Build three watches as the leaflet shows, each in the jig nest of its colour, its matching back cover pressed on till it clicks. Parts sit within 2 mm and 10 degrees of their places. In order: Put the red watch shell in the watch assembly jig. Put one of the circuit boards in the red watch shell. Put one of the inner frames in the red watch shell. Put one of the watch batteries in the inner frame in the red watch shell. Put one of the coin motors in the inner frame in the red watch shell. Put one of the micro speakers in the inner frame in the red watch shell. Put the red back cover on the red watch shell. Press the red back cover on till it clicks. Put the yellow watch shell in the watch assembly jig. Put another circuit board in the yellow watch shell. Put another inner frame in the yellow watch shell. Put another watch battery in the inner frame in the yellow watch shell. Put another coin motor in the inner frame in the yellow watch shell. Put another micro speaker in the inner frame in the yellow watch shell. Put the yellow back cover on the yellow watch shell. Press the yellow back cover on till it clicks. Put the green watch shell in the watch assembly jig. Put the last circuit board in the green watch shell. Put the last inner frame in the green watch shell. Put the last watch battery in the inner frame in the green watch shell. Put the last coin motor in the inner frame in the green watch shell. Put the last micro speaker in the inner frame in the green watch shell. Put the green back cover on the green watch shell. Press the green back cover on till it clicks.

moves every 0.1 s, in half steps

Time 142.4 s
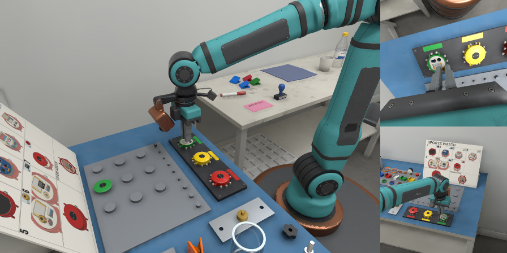C532 R495614415500600500547500412009

R522526530
R510522515
R506516506
R504510502
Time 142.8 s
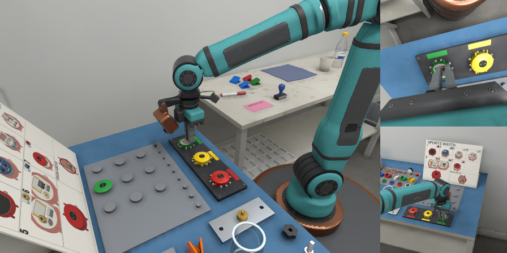C532 R497618418500600500548500412009

hold
hold
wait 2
R501498498499500502500
R500498500498500504500
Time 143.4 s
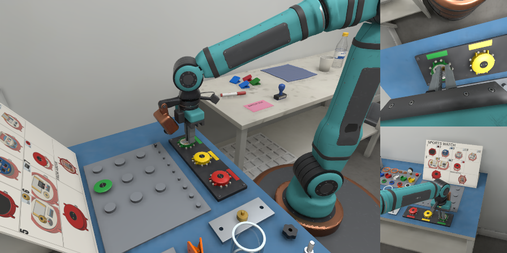C532 R497618418500600500548500412009

hold
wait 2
R503498499
R503498499499500497500
hold
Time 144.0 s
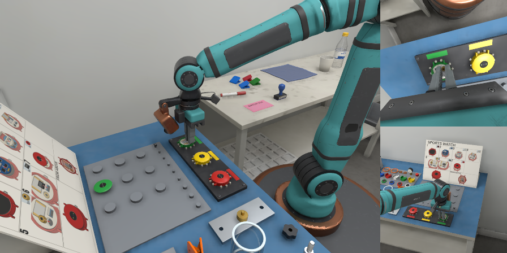C532 R497618418499600499548500412009

hold
hold
hold
R502498501500500500512
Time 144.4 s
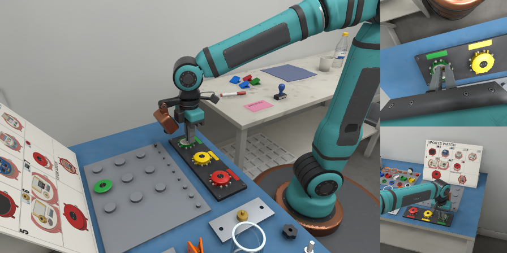C532 R497618418500600499548499412009

hold
hold
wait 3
R500488500
R494478499
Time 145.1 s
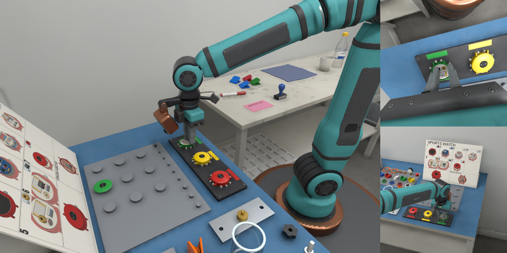C532 R497618418500600499547499412021

R471468498
R445466497
R409474496
R385484495
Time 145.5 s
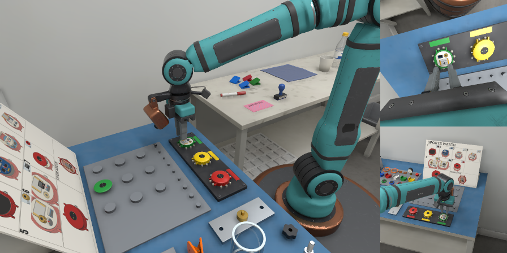C532 R488613418500600499548499412021

R375498496502500501500
R382510495
R411522497
R443530496
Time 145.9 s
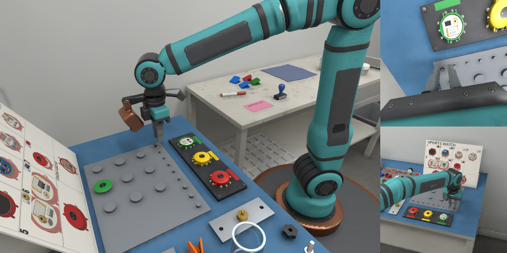C532 R470615417500600500548500412021

R471532498
R489528499
R498520499
R500512500
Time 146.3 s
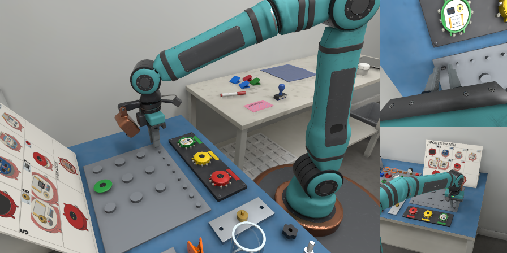C532 R468620417500600500548500412021

R503506499
hold
hold
hold
R502498501500500500489
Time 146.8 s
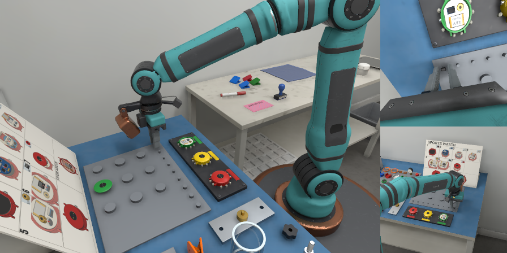C532 R468621417500600500548500412021

hold
hold
R501498498500500500497
hold
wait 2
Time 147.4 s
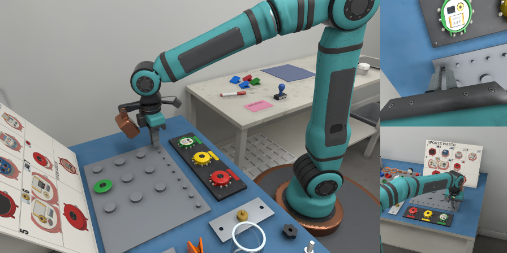C532 R468621417500600500548500412011

hold
R502488501
R506476501
R525460504
R548452508
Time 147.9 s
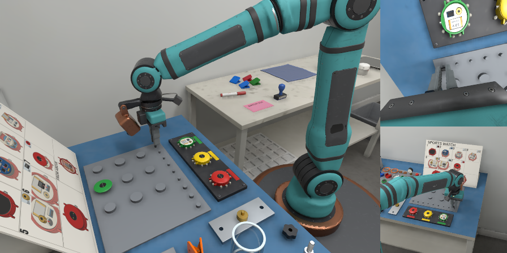C532 R469617417500600500548500412011

R582458512
R610472516
R622490518
R619502519
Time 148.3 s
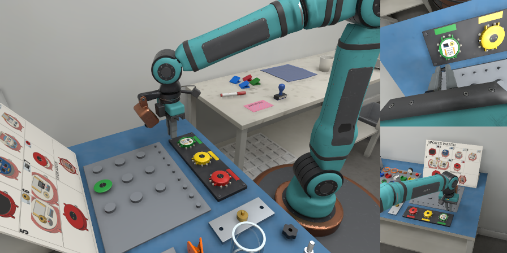C532 R485613420499600500548500412011

R593512514
R565520510
R536522506
R517522502
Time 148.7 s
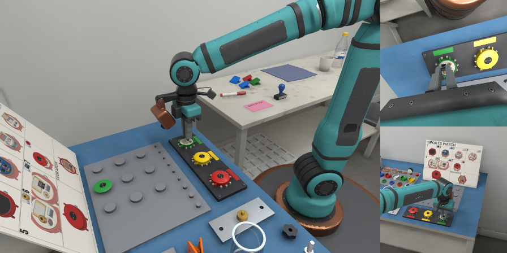C532 R495616421500600500548500412011

R506516501
hold
R503504499
hold
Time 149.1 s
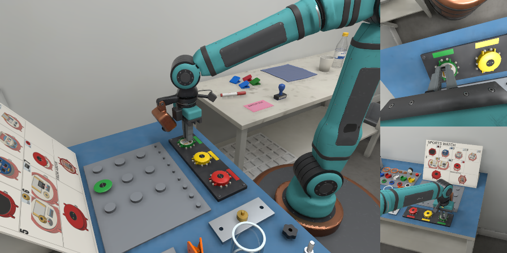C532 R495618421500600500548500412011

hold
hold
R502498501502500501500
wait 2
R502498501501500503500
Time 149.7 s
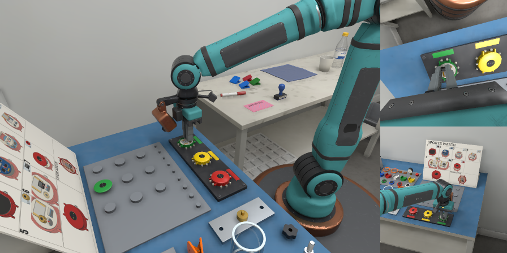C532 R495618421500600501547501412011

hold
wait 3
R501498498
R501498498498500499500
hold
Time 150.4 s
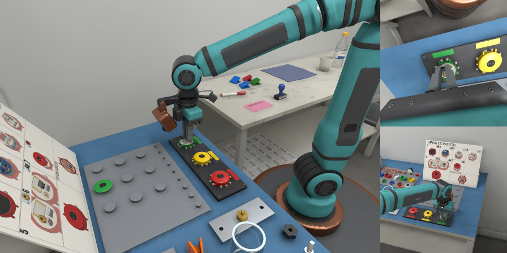C532 R495618421499600501547501412011

hold
hold
R502498501500500500512
hold
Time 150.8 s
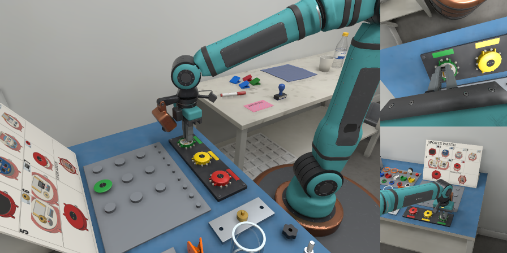C532 R495618421499600500548500412019

hold
hold
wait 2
R501486498500500500539
R497476494
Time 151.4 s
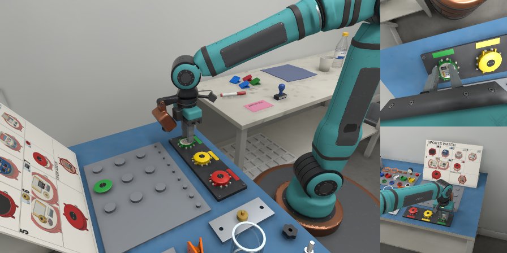C532 R495618421499600500548500412036

R479462480
R457460461
R430468437
R408480418
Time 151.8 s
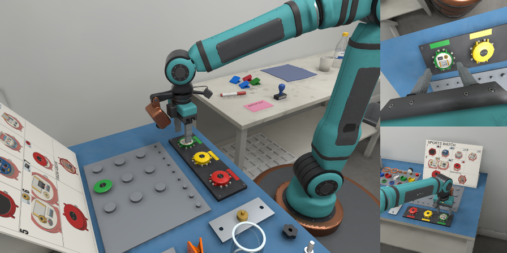C532 R490613417499600500548501412062

R394490406
R389496402
R388498401
R388498401
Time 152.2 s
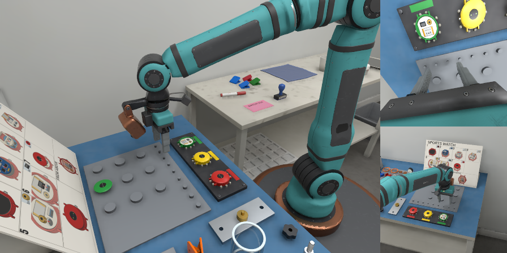C532 R473612402500600501548501412062

R388498401
R388498401
R389498402
R389500402
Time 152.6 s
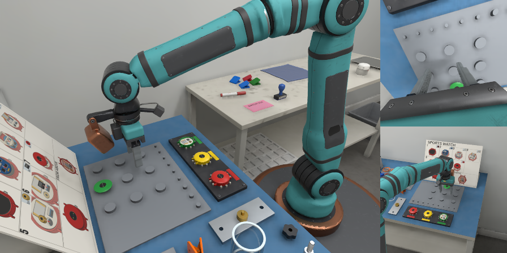C532 R455612387500600501548501412062

R396508407
R407520416
R433532439
R459540462498500499500
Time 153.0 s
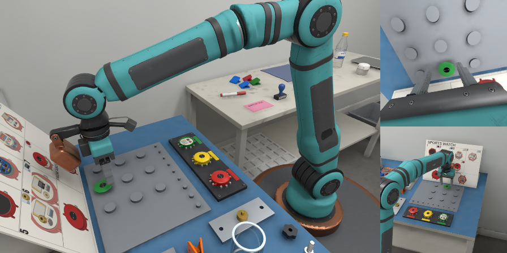C532 R440614373500600500548501412062

R482538483
R494530494
R498520499
R502512501
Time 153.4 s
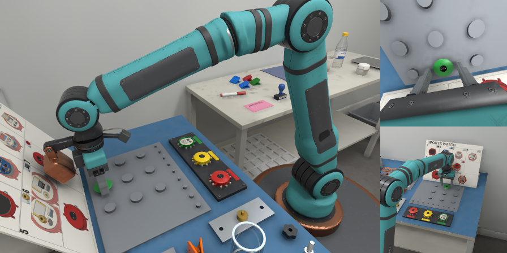C532 R437620371500600500548500412062

R502506501
hold
hold
hold
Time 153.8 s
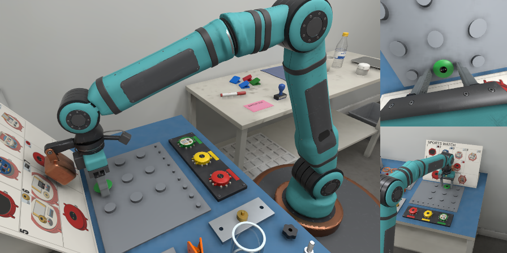C532 R437621371500600500548500412062

R502498501502500501484
hold
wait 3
R503498499500500500497
hold
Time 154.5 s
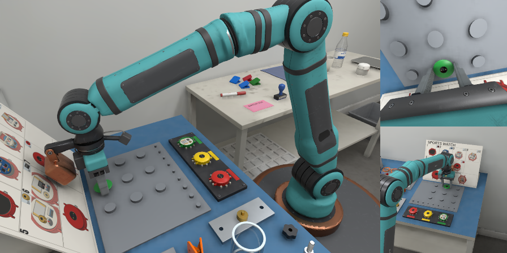C532 R437621371500600501548501412048

hold
R502486501
R503474504
R516454513
R535442528
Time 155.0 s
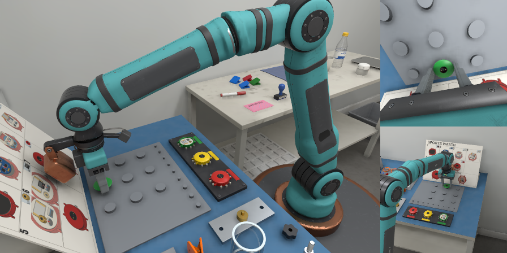C532 R438619371500600501548501412048

R563448552
R588464573
R605482588
R613490593
